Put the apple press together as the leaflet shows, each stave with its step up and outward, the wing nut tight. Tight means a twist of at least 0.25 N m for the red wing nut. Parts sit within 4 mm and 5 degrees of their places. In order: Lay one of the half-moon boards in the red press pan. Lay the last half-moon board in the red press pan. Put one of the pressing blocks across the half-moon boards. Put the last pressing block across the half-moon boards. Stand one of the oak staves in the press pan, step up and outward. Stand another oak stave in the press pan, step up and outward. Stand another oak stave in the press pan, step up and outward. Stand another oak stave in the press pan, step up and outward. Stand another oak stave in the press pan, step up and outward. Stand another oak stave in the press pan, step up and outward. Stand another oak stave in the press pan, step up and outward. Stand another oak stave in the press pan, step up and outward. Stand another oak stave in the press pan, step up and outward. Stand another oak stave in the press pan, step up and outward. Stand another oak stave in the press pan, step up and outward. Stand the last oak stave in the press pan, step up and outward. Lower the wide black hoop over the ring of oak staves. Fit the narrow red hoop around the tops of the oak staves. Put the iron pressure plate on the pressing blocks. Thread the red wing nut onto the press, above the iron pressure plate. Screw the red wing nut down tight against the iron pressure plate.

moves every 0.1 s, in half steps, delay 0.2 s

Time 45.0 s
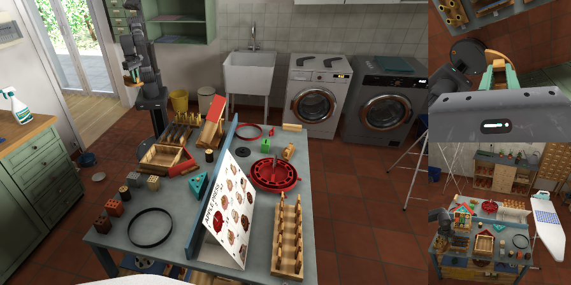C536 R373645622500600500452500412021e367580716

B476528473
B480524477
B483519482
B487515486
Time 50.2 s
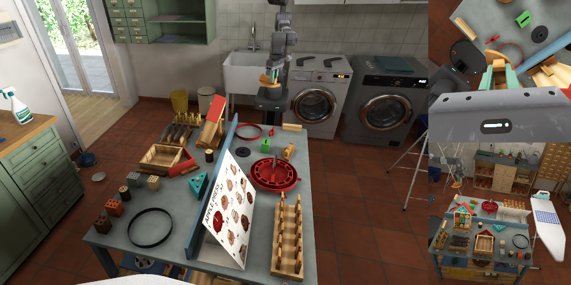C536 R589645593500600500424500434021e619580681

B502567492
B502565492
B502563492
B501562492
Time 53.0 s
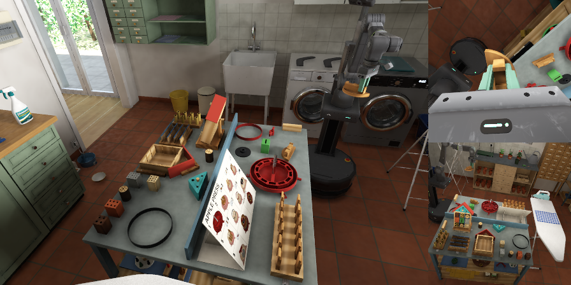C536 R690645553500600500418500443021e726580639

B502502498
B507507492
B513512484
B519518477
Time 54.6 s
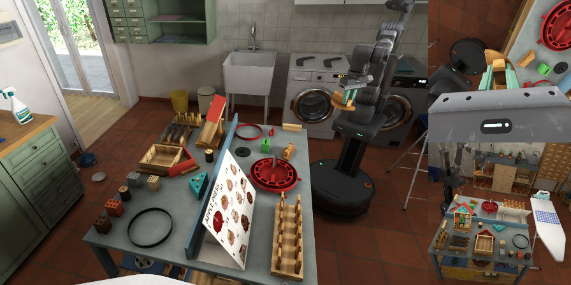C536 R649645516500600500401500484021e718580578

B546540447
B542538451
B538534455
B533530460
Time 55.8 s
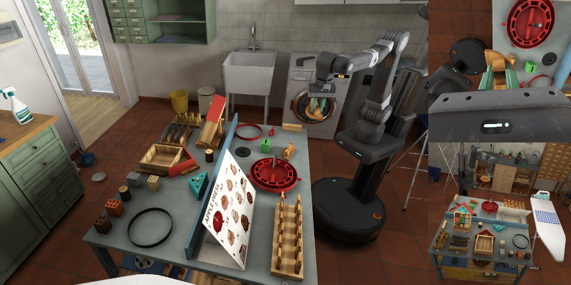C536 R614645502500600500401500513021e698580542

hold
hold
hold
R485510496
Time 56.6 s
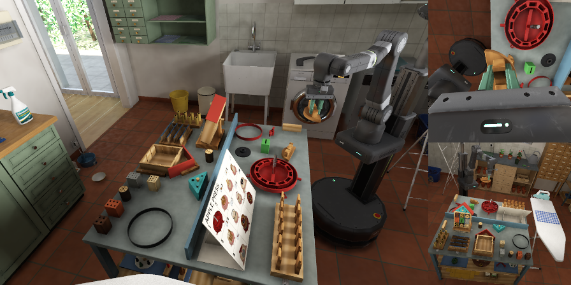C536 R608649501500600500401500515021e690584537

R402570472501506502500
R402570472501506502500
R402568472501508502500
R402570472500508500500
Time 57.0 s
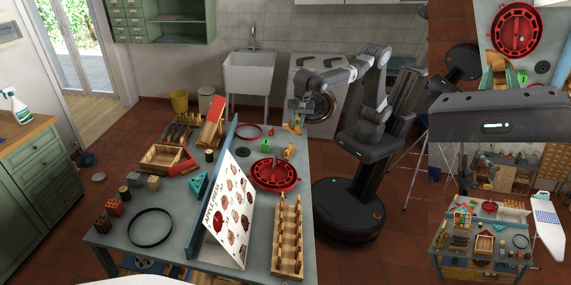C536 R586665494500600500402500519021e669598526

R406572472498506501500
R423582479499504503500
R446590484501504502500
R471594492
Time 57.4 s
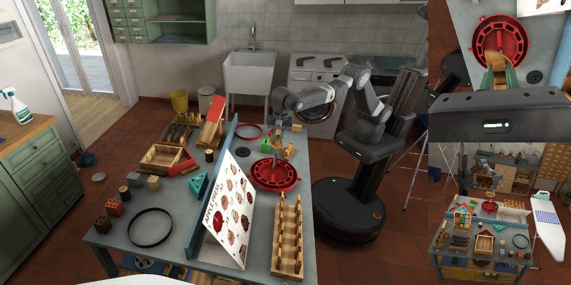C536 R565682488501600500403501524021e650619518

R492598497
R501596502
R503592501
R503576501
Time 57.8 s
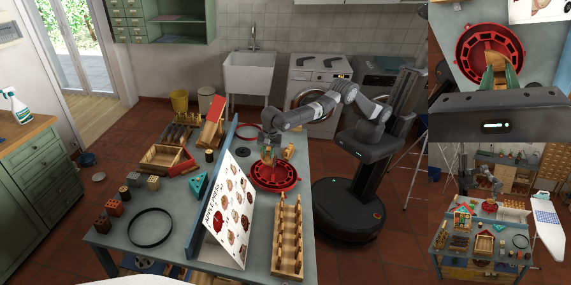C536 R559704486500600500403500526021e645628515

R503554501
R503526501
hold
hold
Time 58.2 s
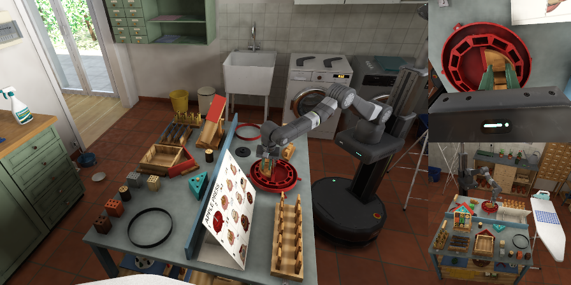C536 R559720486500600500403500526021e643632514

hold
hold
R501498502
R502498504
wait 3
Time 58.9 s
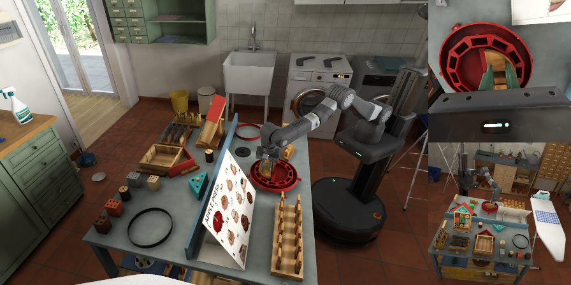C536 R559720486500600500403500526021e643632514

R505506502
R508516503
R505524502
R503528501
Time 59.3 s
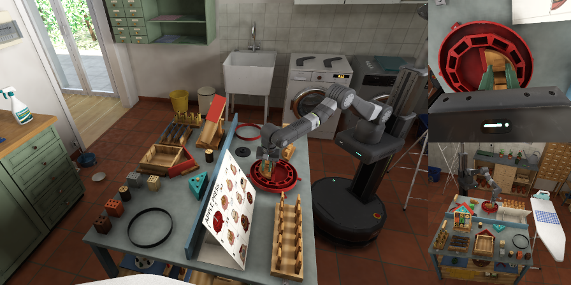C536 R559721487500600500403500526021e643632514

R501526502
R503518501
R503510501
R503508501
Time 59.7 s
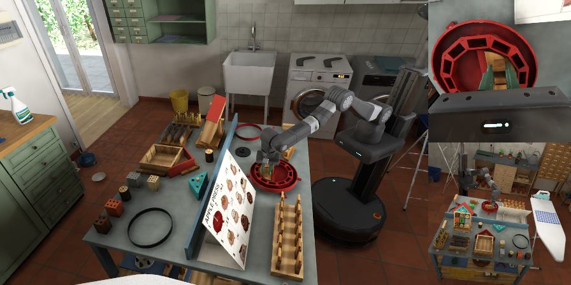C536 R560727487500600500403500526021e642635514

hold
hold
R501502502500500500512
hold
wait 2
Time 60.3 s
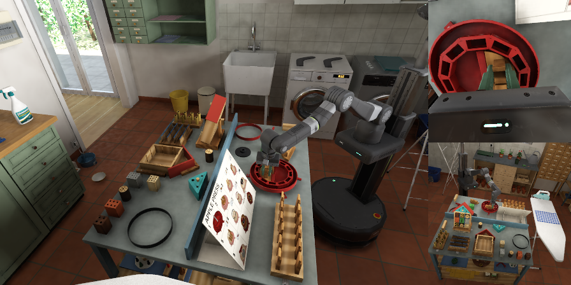C536 R560728487500600500403500526021e642635514

hold
R503496501
R503492501
R502476499
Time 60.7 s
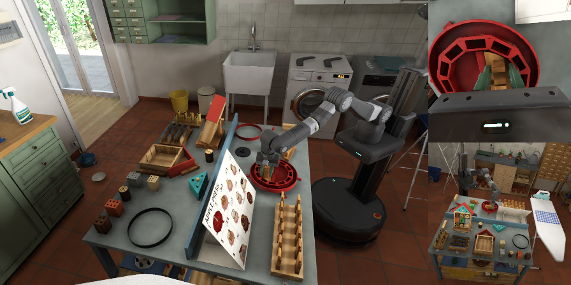C536 R560729487500600500403500526033e641635514

R502454499
R501424502
R502400504
R504388505
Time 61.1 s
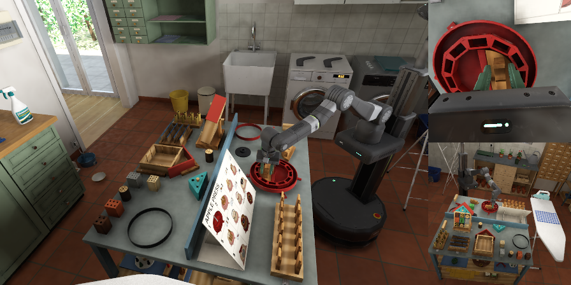C536 R560719486500600500403500526033e643631515

R509392509500502500500
R529412537500506500500
R552436566500510500510
R569466587500514500500
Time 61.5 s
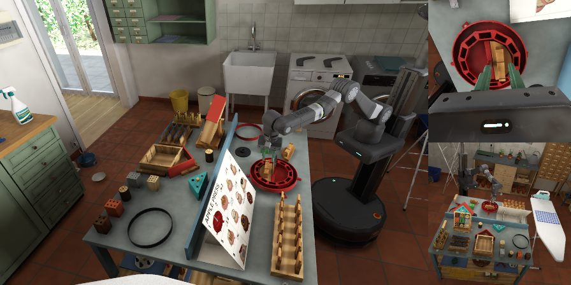C536 R561698488500600500404500527033e649620519

R575490595500516500500
R576498599500516500500
R578498598499514498500
R579498600501514497500
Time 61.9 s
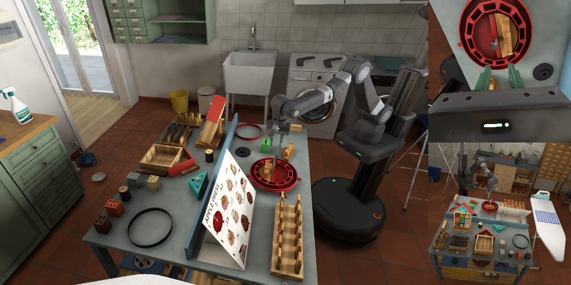C536 R576692508499600500407499537043e663600532

R576502599502516499500
R571516592500514500500
R562536579500512500500
R540564550502508499500
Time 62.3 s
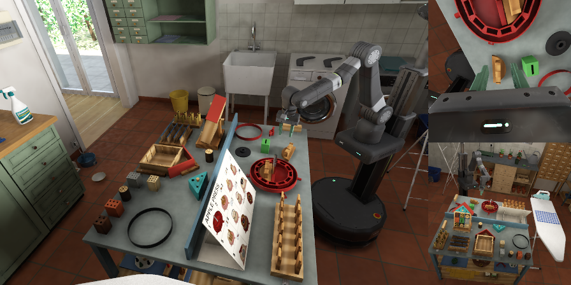C536 R595694532499600499413500549043e675589543

R519586522502504499500
R508596507
R504592503
R502574499
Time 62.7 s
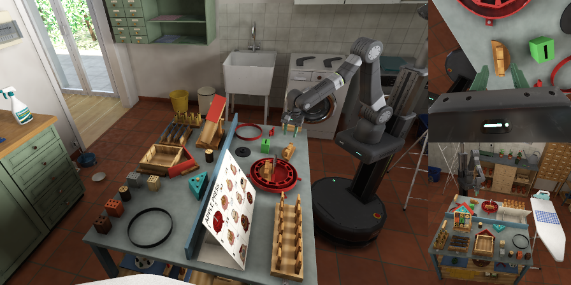C536 R600709539500600500415500552043e670592544

R502550499
R502524499
R503506501
hold
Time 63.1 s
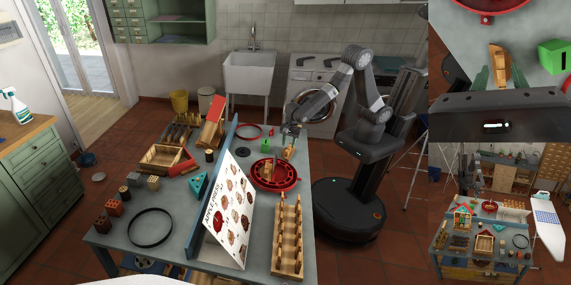C536 R600724539500600500415500552043e663597542

hold
R500514500
R500530500
R502544499
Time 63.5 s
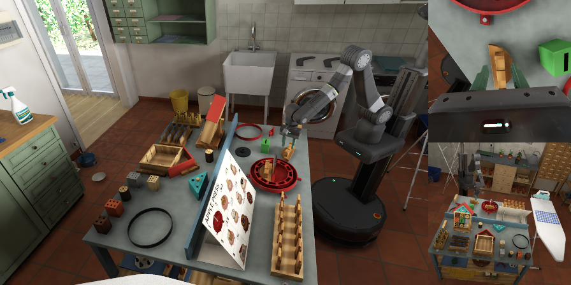C536 R600727539500600500415500552043e662598541

R502550499
R502540499
R503526501
R503512501
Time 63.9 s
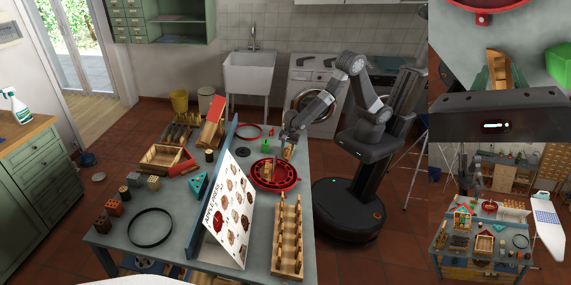C536 R600736539500600500415500552043e656603539

R501504502
R500500500
hold
R502498499500500500460
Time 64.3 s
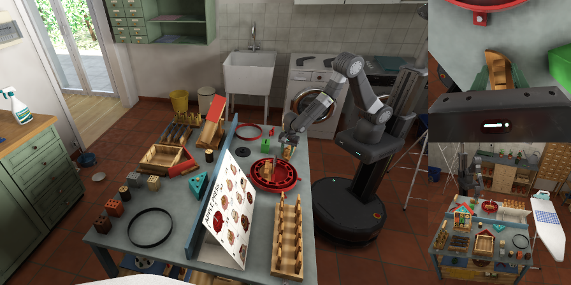C536 R600737539500600500415500552043e655604539

R503498501500500500460
R503498501500500500460
R502500499500500500465
hold
hold
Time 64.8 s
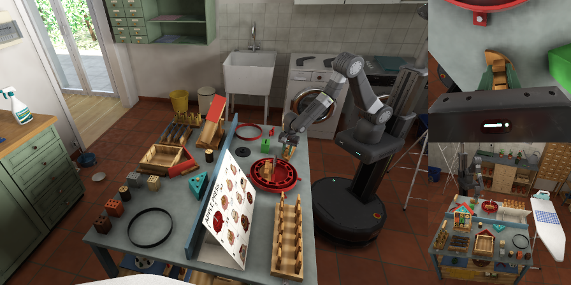C536 R600737539500600500415500552021e655604539

hold
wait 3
R503480501
R503456501
R503424501
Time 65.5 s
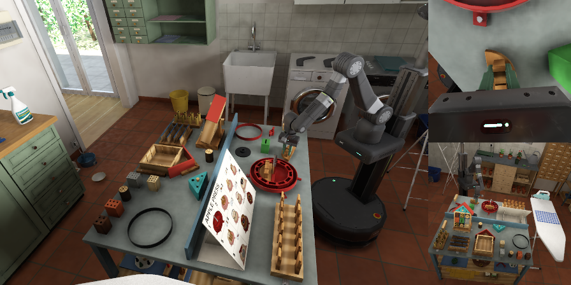C536 R600735539500600500415500552021e656603539

R502400499
R502392499
R500392500
R500392500
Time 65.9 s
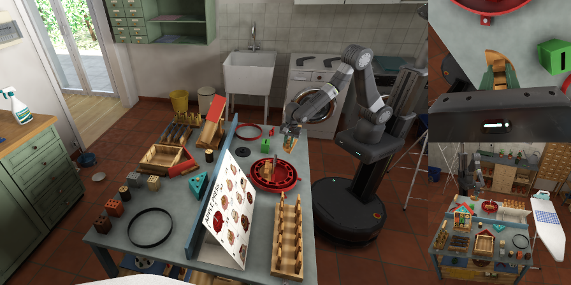C536 R600716539500600500415500552021e668594543

R502392499502502499500
R497396490502522499500
R491408478500546500500
R485442465500572500500
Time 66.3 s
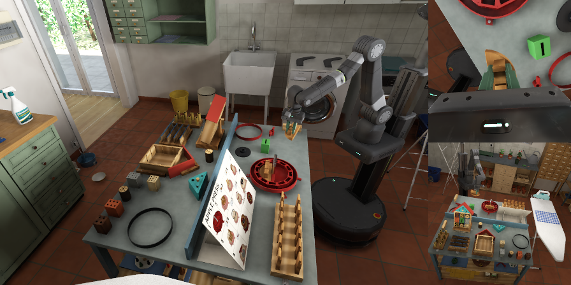C536 R600693538500600500419500558021e679587546

R483476455500592500500
R481494451500600500500
R481498451500600500500
R481498451498600501500
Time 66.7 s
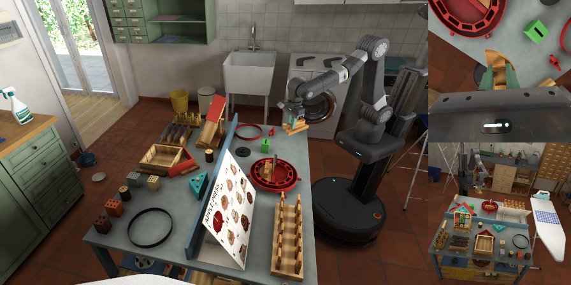C536 R595685529500600501471500596021e679588543

R482498453498602501500
R482498453500602500500
R481498451500602500500
R481498451500602500500
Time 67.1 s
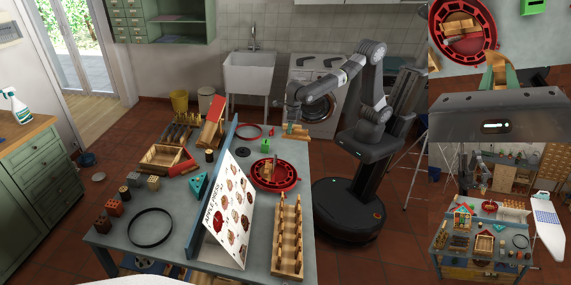C536 R591685518500600500547500588021e674591538

R482498453500602500500
R482500453500602500500
R482506453498600501500
R483532459498590501500
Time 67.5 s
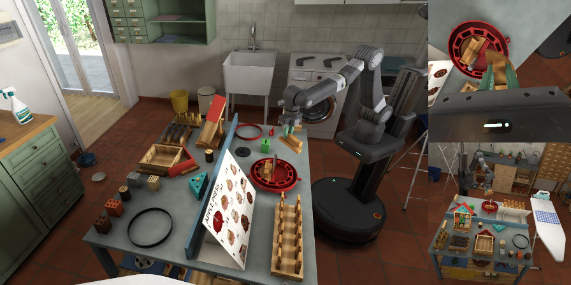C536 R586685507500600501596499529021e670595532

R487562469500572500500
R493582481500542500500
R499588494
R503590501
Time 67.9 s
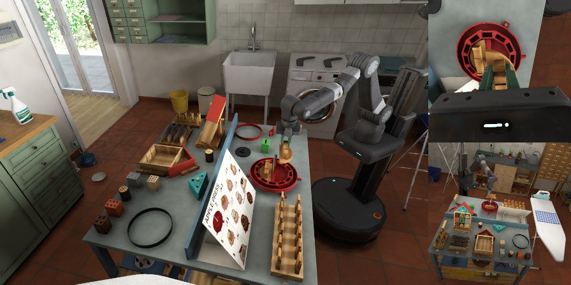C536 R583698500501600501597499476021e663602526

R504588503
R504570503
R501546502
R501522502
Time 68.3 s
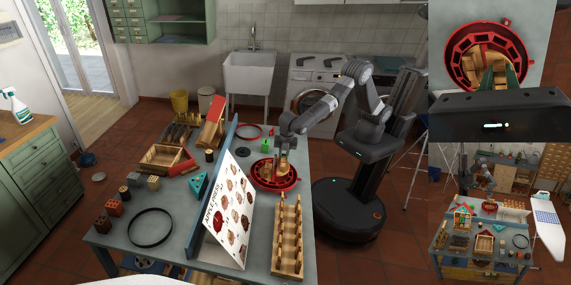C536 R583717500501600500597499475021e658608523

R503506501
hold
hold
R499506503499502503500
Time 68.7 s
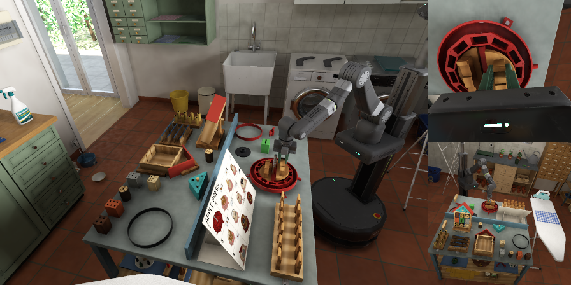C536 R583720500501600500597500475021e657610522

R495516504497502504500
R498524505
R501526502
R503522501
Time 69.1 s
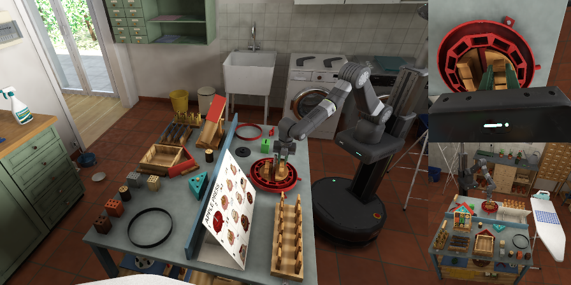C536 R582724500499600499597501474021e655611522

R503516501
R501510502
R500508500
hold
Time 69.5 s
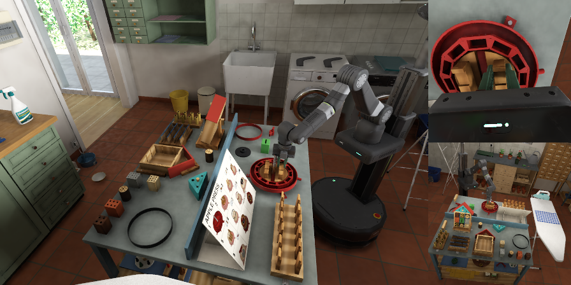C536 R582728500499600499597501474021e654613521

hold
R503502501500500500512
hold
hold
hold
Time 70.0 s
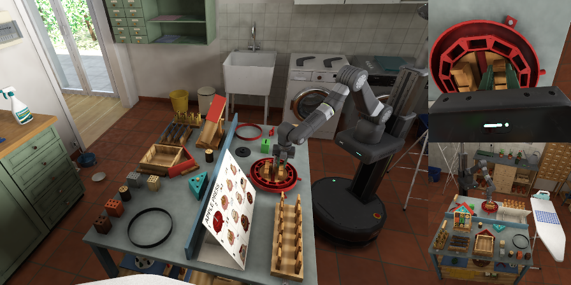C536 R582728500499600500597501475021e654613521

R503494501
R503476501
R501454502
R501422502
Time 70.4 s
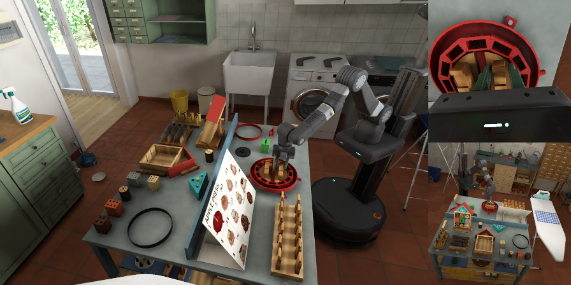C536 R582728500499600500597500474033e654612521

R503398501
R504386503
R506390513500496500500
R522414545499482498500
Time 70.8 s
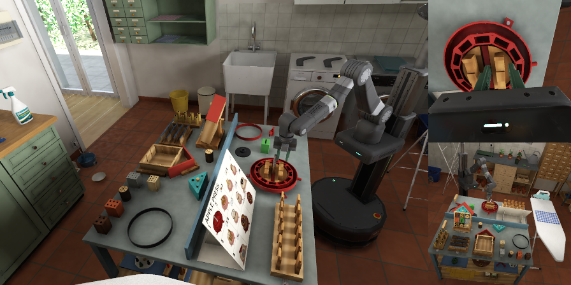C536 R582709501499600499597501474033e661604525

R536440578501468497517
R546468600502460499500
R551490611500456500500
R553500614500454500500
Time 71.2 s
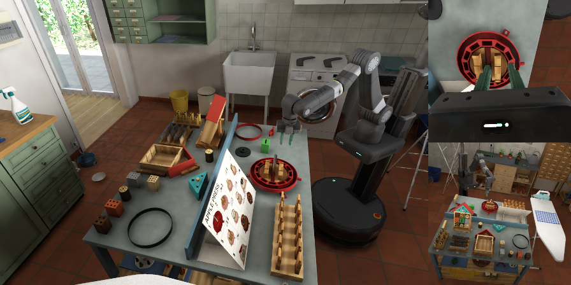C536 R589692516500600500600500496038e671594536

R553500614500454500500
R555498613502454499500
R555498613503454501500
R553500614501454502500
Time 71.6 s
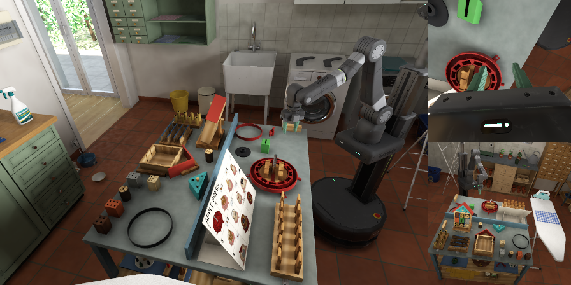C536 R599692538500600499596500527050e680586548

R553500614500452500500
R553500614502452499500
R553500614502454499500
R553500614502454499500
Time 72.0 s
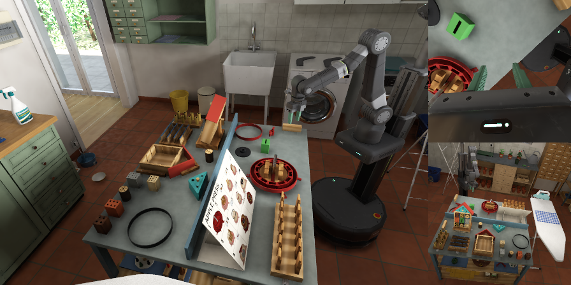C536 R611693564499600498580501559050e689582558

R553498614503454501500
R553498614503454501500
R552502613502454499500
R548520604502458499500
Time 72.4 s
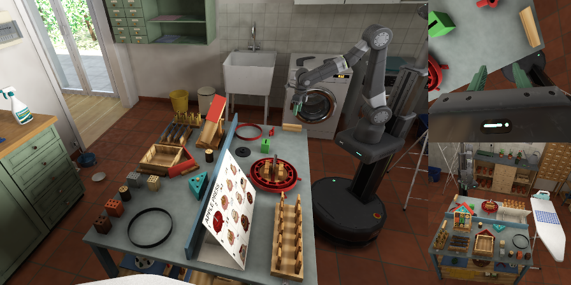C536 R623693589499600499555501584050e695580566

R540544587502464499500
R523570553502478499500
R508590521503490501500
R502598504
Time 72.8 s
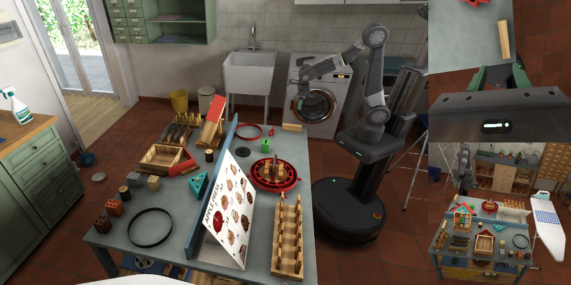C536 R633700610500600498528502596050e691582574

R502594499502500499500
R502576499
R501554497
R501526497
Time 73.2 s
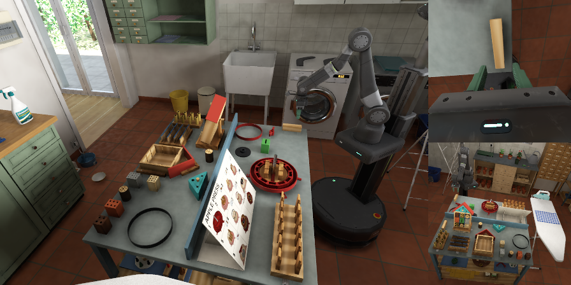C536 R633721612500600499525501597050e676589579

R502506499
hold
hold
hold
